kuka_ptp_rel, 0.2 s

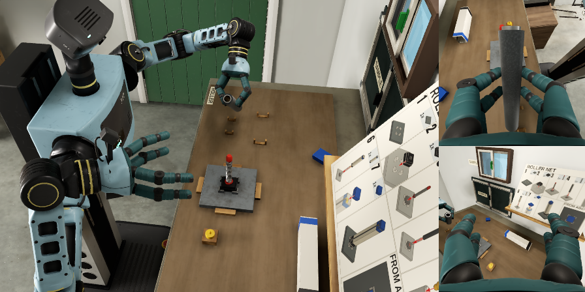R joints 26 60 50 135 -79 88 -81, 352 -298 445, 85 49 -19, 51 -85 12, 112, tips 19 -66 131, 19 66 131, -19 66 131, -19 -66 131. L joints 41 62 -19 113 -63 91 -141, 407 188 203, -4 -72 -69, -99 10 -5, 24, tips 18 20 130, 19 -21 131, -19 -21 131, -19 20 131. Torso joints 628. Base. Camera 508 -774 993, -10 69 -71, 99 14 -1

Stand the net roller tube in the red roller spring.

L: PTP_REL {A1 0.86, A2 -4.58, A3 -0.07, A4 -0.22, A5 3.28, A6 -2.90, A7 2.48}
L: GRIP(9.4)
